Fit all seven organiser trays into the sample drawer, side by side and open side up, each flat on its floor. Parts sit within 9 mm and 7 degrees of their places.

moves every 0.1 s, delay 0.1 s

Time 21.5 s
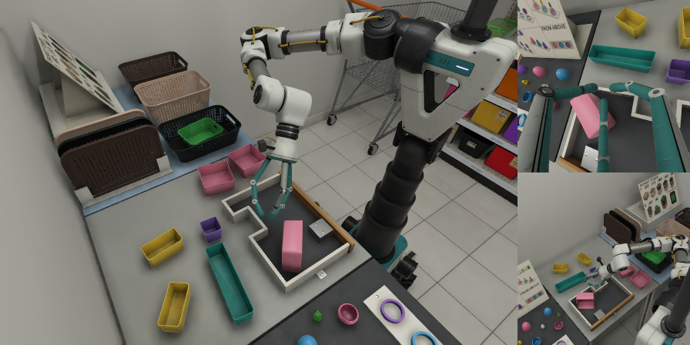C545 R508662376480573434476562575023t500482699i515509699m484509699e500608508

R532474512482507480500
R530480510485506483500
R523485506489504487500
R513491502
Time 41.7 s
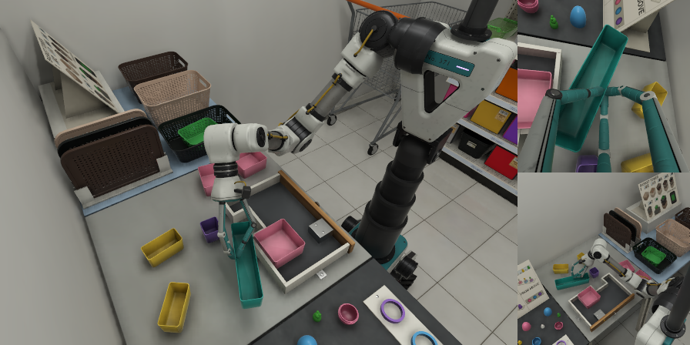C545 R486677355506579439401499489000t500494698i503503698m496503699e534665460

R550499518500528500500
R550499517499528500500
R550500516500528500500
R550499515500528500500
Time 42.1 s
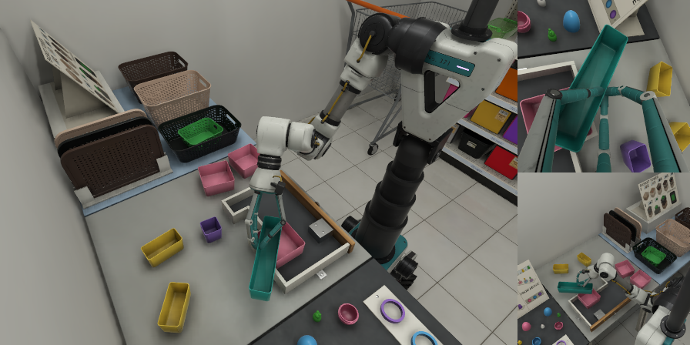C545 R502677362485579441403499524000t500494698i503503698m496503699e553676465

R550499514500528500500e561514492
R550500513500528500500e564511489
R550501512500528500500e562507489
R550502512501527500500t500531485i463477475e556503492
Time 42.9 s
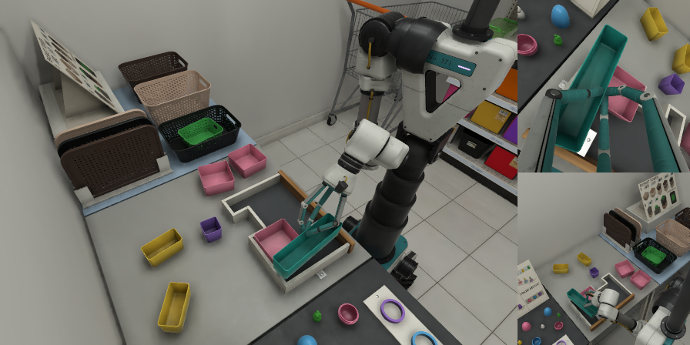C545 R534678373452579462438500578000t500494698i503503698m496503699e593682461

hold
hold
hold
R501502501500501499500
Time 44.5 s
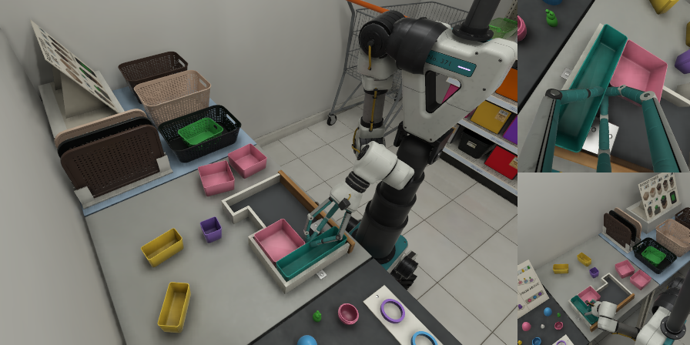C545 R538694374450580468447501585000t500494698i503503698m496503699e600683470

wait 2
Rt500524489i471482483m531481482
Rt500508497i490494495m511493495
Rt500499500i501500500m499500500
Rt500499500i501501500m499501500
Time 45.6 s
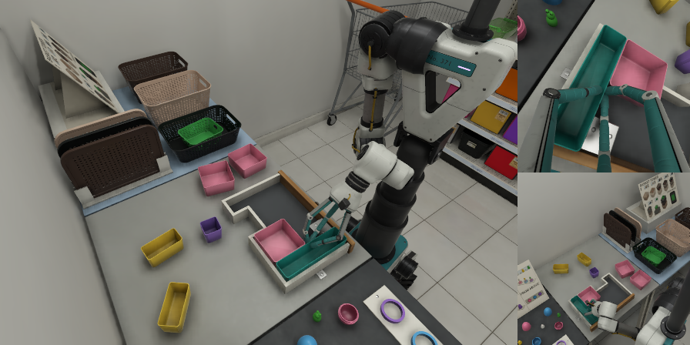C545 R537693375450580467447501585006t500489699i507505699m493505700e600683469

R499470499t500496501e493498479
R487467494500503501500m498501500e487496467
R472468488500507501500e481494456
R453479481501511500500t500501500e473491451
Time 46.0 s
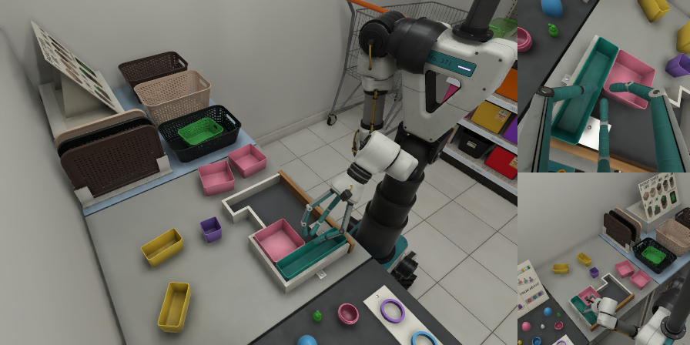C545 R536684374449580467447501585024t500481699i515509699m485509699e598683463

R440489477501513500500e467488452
R432496475500514500500e463486456
R430498474500515501500e460484459
R430498474500515501500e459481460
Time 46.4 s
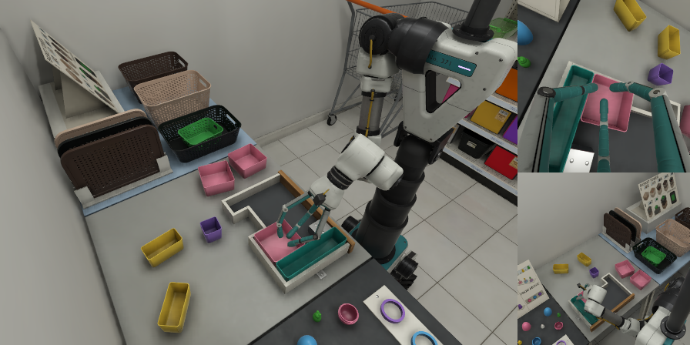C545 R516679367445580476460500592023t500482699i515509699m485509699e588679445

R430498474500515501500e458477461
R430498474499515501500e457474463
R429498474499515501500e455470464
R429499474499515501500e454466466
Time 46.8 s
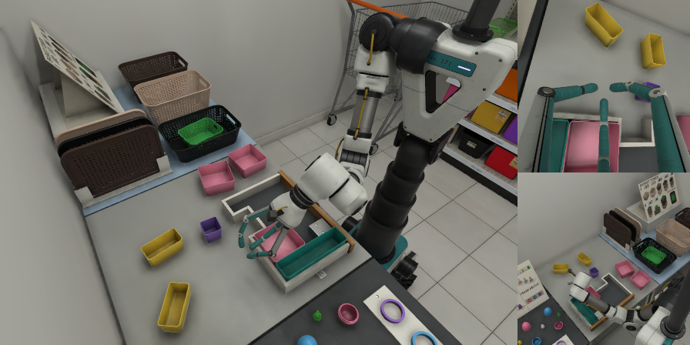C545 R491679358442580487478499598023t500482699i516509699m485509699e573671431

R429501474499515501500e454461467
R432506476500514501500e456458470
R437511477500513501500e459456473
R450514482499510501500
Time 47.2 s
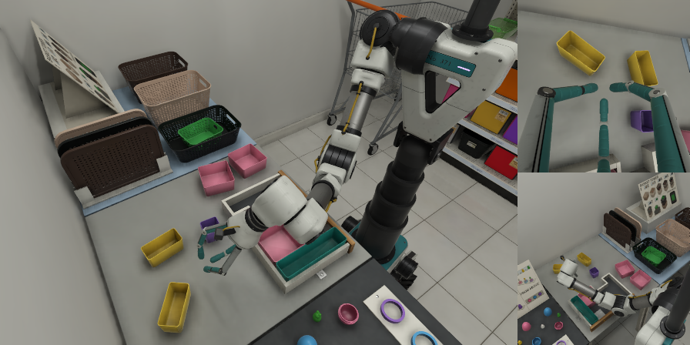C545 R465679350440580499497499600023t500482699i516509699m485509699e557657418

R464513487499508501500
R481508494
R492503498
R499500500
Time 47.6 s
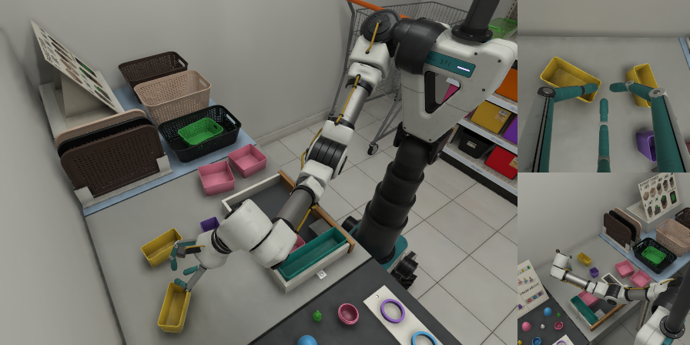C545 R450684345440580506508499600023t500482699i516509699m485509699e547645411

hold
hold
R501506500t500502500i499499500m501499500
R501513500t500508498i491494497m509495497
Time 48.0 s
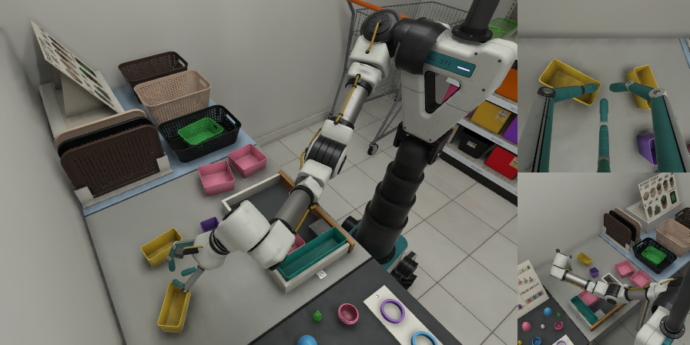C545 R449684344440580505508500600023t500482699i516509699m485509699e547645411

R502521499t500502500i498498500m502499500
R502522499499499501500t500508498i491494497m509494497
R502521499t500497501i504502502m496502502
R501518499
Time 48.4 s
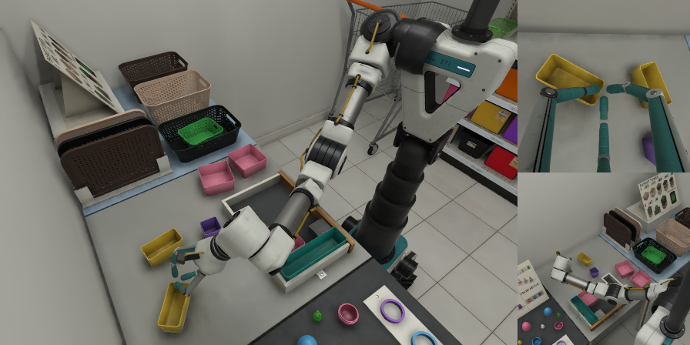C545 R449691344440580505508500600012t500487699i511506698m490506698e548646412

R501511499
hold
hold
hold
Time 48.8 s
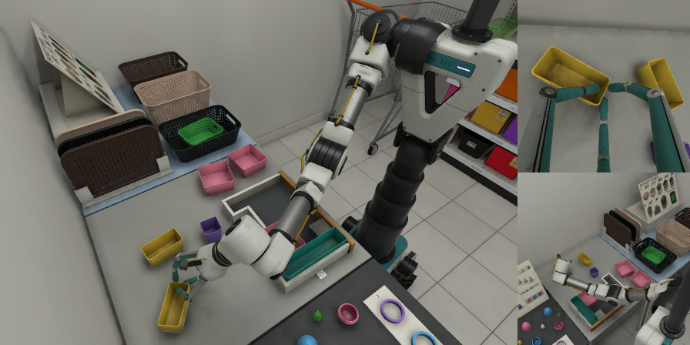C545 R449696344439579504507500600018t500485699i514507700m487508699e548647413

hold
hold
R502498501
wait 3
Rt500502500i497499500m502499500
Rt500504500i495498500m504498500
Rt500504500
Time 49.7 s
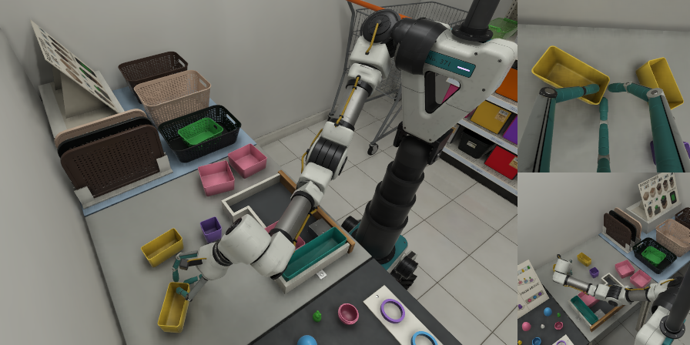C545 R450696344439579504507501600018t500485699i513507700m487508699e548648413

Rt500504500i496497500m504498500
Rt500504500i496497500m504498500
Rt500504500i496497500m504498500
Rt500499500i495497500m504497500
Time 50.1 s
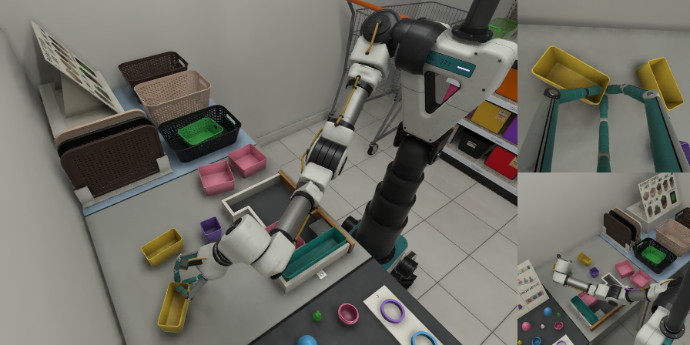C545 R450696344439579504507500600007t500490699i508505700m492505699e548648413

Rt500499500i495497500m504497500
Rm504497500
Rt500514495i485491492m514492493
Rt500527489i470483482m529484483
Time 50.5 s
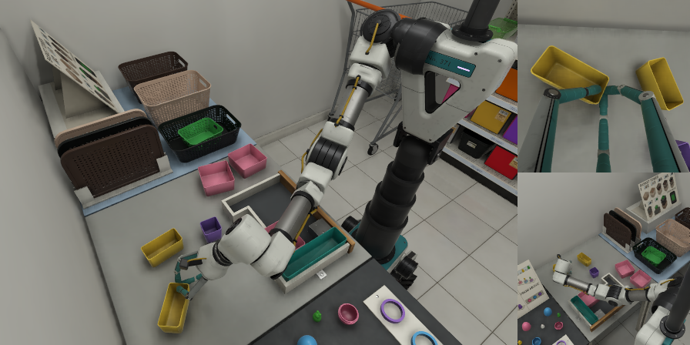C545 R450696344439579504507501600003t500489700i505503701m495503700e548648413

Rt500535483i459477472m540478473
R501497500i461477473
R501489501
R501477501499500500500
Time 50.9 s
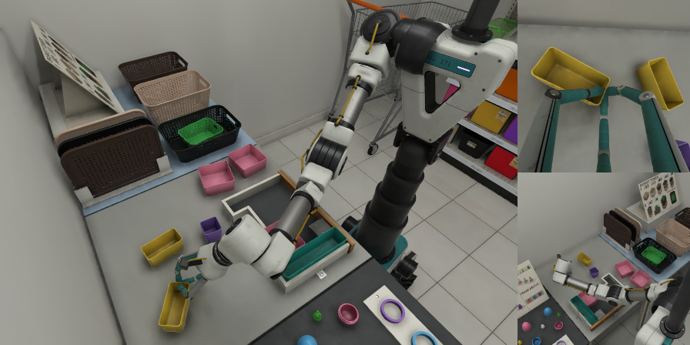C545 R449696344439579504507500600000t500493698i503503699m497503699e548648413

R502463500
R502455500498500500500
R502457500
R501466501499500500500
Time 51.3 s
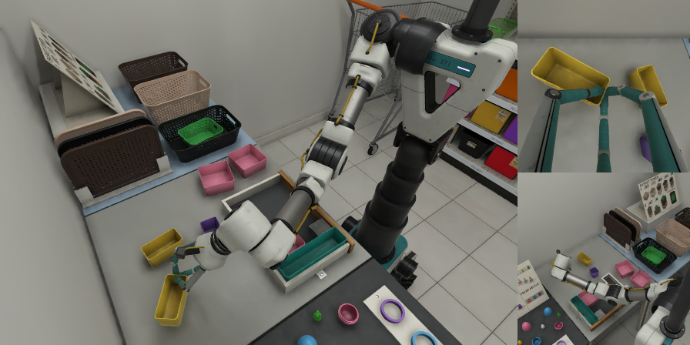C545 R450684344439580502507502600000t500493698i503503699m497503699e548647412

R501479500
hold
hold
hold
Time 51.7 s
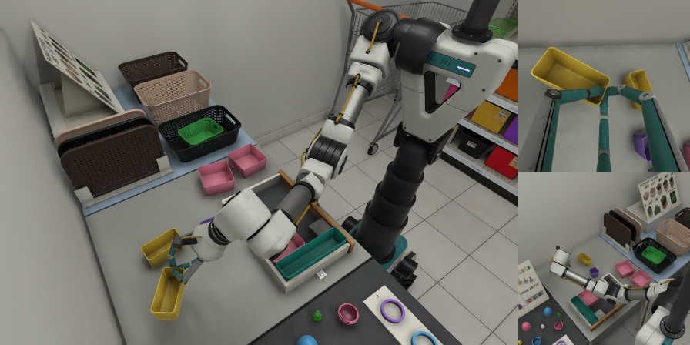C545 R449677344440580502507503600000t500493698i503503699m497503699e547645411

B499499499
B493494493
B482485481
B470475469
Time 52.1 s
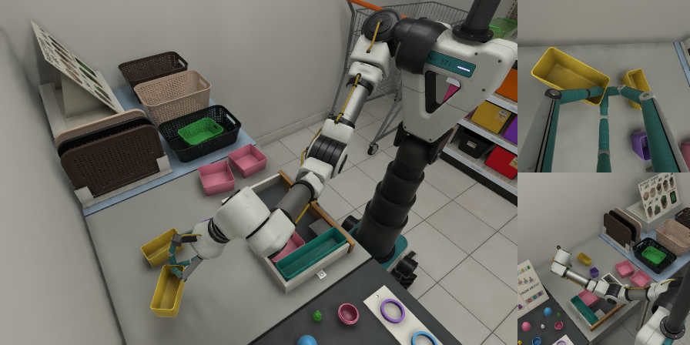C545 R449677348439580503508502600000t500493698i503503699m497503699e547645413

B461468461
B458466459
B461469461
B469476468
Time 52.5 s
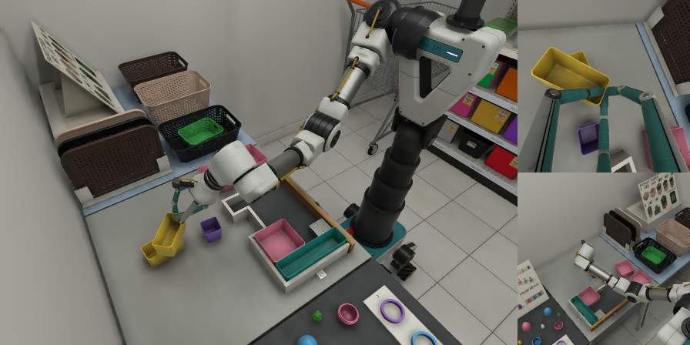C545 R442677391440580510520503598000t500493698i503503699m497503699e547645441

B480486480
hold
Rt500531485
hold
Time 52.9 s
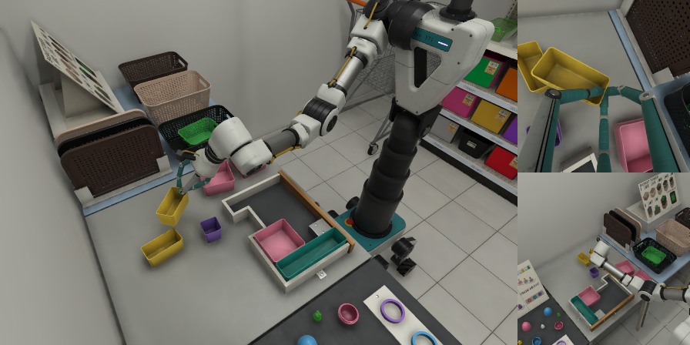C545 R441677409441580512524503597000t500493698i503503699m497503699e549645456

hold
hold
hold
hold
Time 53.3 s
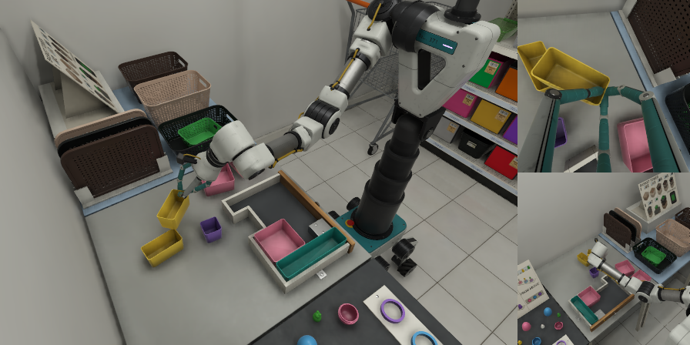C545 R442677407441579513524502597000t500493698i503503699m497503699e550645456

hold
hold
hold
R510498502500496500500
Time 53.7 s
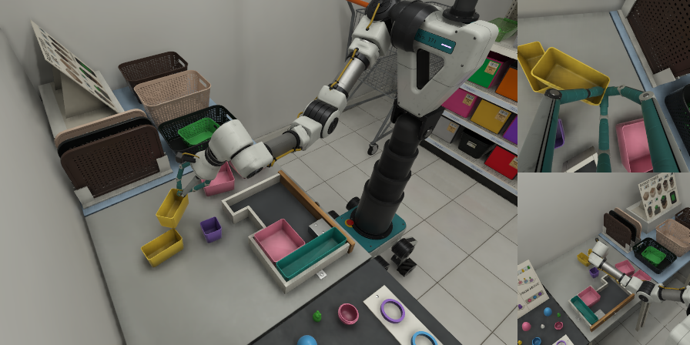C545 R441677408441580513524503597000t500493698i503503699m497503699e549645456

R520498504500492500500
R534499508500487500500
R544499510500483501500
R553499511500479500500
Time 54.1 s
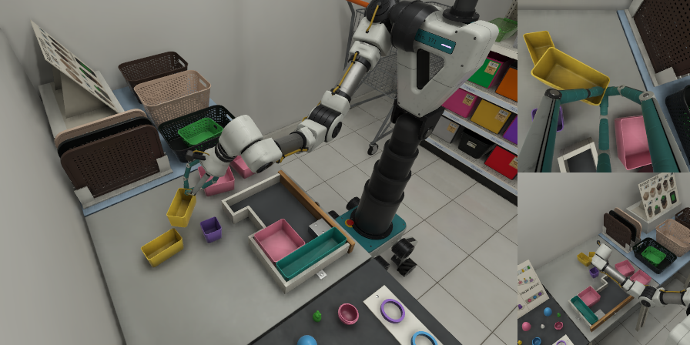C545 R448677409440580506513503599000t500493698i503503699m497503699e554651459

R557499511500477500500e536540530
R558498511500476500500i461477474e534536532
R558499511501476500500e533531533
R558500510501476500500e532527531
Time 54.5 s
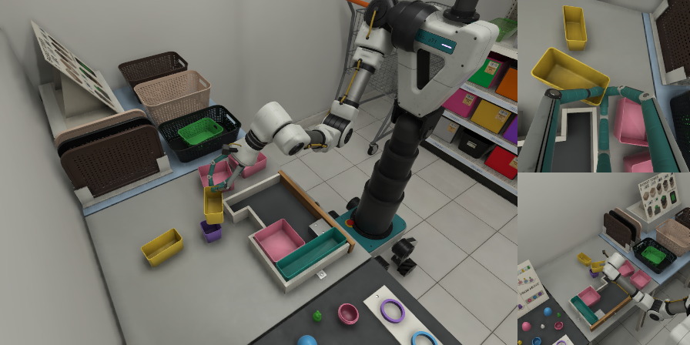C545 R468677412440579488485503599000t500493698i503503699m497503699e567666470

R558501508500476500500e531523530
R555502507500477499500e528520529
R550502505500479500500e524516527
R540502504500483500500
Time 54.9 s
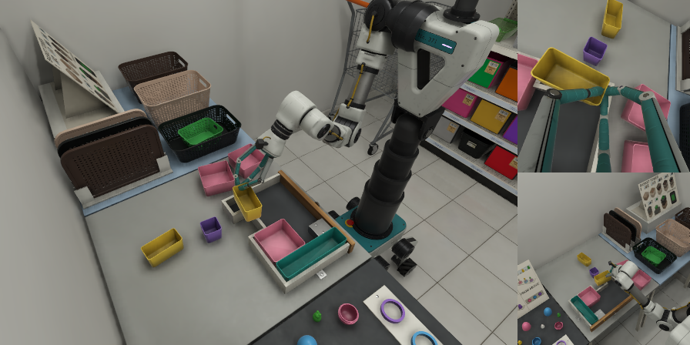C545 R488678414446579472457503590000t500493698i503503699m497503699e579676481

R530502502500488499500
R517501501500493499500
hold
hold
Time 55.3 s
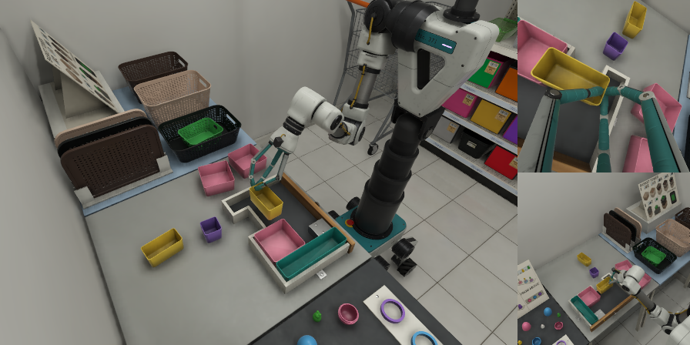C545 R498679414450579464445503583000t500493698i503503699m497503699e585679487

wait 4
R500499500
hold
hold
hold
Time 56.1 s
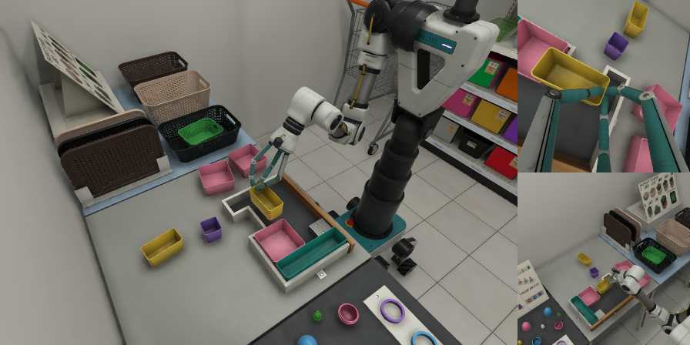C545 R498679414451579464445503583000t500493698i503503699m497503699e585679488

R502501501501501501500
R503504502
R503509502502501501500
R502514501501501501500
R502518500
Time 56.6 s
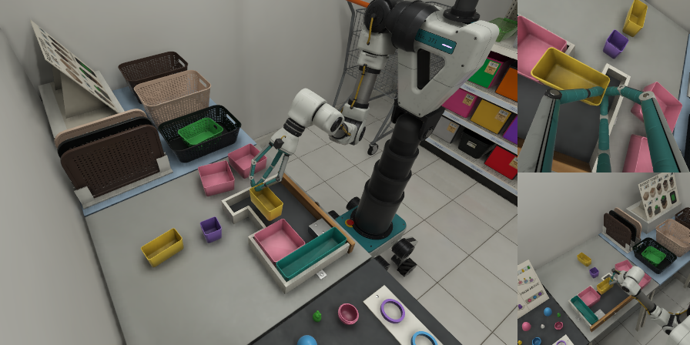C545 R498680415450579465446502584000t500493698i503503699m497503699e586679488

R501521499
R501521498e506503512
R501522498e505503512
R501519498
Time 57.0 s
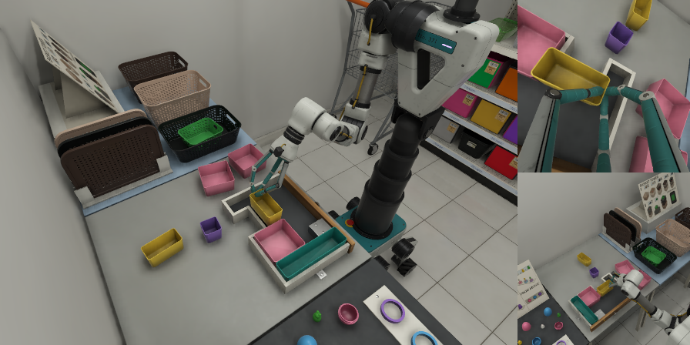C545 R498688415449579466446501584000t500493698i503503699m497503699e589681492

R501516499
R501509500
hold
hold
